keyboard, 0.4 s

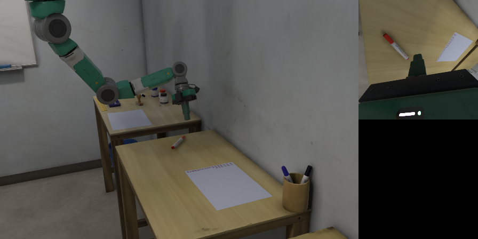R 8 559 1616, 12 88 -46, 77 -37 -52, 0. Base. Camera 686, -2 33 94, 100 5 0

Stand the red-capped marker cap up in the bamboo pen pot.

> a14 f30 w13 k2 q3 j9 z37
